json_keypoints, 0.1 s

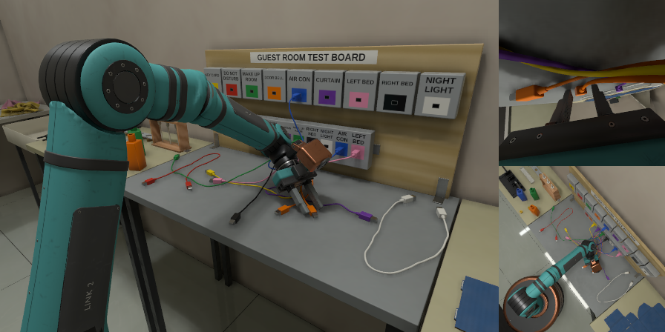R 704 129 17, -4 -78 -62, 100 -5 0, 36. Camera 208 -393 446, 47 79 -39, 85 -53 -5
{"arm": {"points": [707.9, 223.4, 91.2, 675.7, 130.7, 16.7, 731.6, 128.0, 16.8]}}

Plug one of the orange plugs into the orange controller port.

{"arm": {"points": [707.5, 223.4, 90.4, 675.3, 130.7, 15.9, 731.2, 128.0, 16.1]}}
